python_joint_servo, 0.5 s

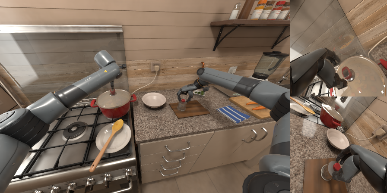R joints 69 87 -72 77 127 -58 -49, 619 -448 101, 1 0 -100, 71 71 0, 36, tips 17 21 124, 26 73 125, 6 73 125, -13 40 67. L joints 84 29 -59 68 44 -82 64, 760 45 226, 12 3 -99, -97 -19 -12, 62, tips 17 -7 124, 27 -86 125, 6 -86 125, -16 -86 121. Torso joints 646. Base. Head -15 34. Camera 135 -23 520, 80 -22 -56, -26 -97 0
right.servo_j([1.210, 1.513, -1.252, 1.339, 2.219, -1.016, -0.850])
right.gripper.move(0.036)
right.move_thumb(0.017, 0.021, 0.124)
right.move_index(0.026, 0.073, 0.125)
right.move_middle(0.006, 0.073, 0.125)
right.move_ring(-0.013, 0.040, 0.067)
left.servo_j([1.471, 0.511, -1.030, 1.191, 0.765, -1.431, 1.116])
left.gripper.move(0.062)
left.move_thumb(0.017, -0.007, 0.124)
left.move_index(0.027, -0.086, 0.125)
left.move_middle(0.006, -0.086, 0.125)
left.move_ring(-0.016, -0.086, 0.121)
torso.move(0.646)
base.move(0.000, 0.000, 0.000)
head.move(-0.263, 0.595)

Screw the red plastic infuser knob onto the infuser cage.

right.servo_j([1.222, 1.307, -1.149, 0.989, 2.272, -1.392, -1.310])
right.move_thumb(0.017, 0.020, 0.123)
right.move_ring(-0.013, 0.041, 0.067)
left.servo_j([1.472, 0.511, -1.030, 1.190, 0.766, -1.432, 1.116])
head.move(-0.261, 0.595)
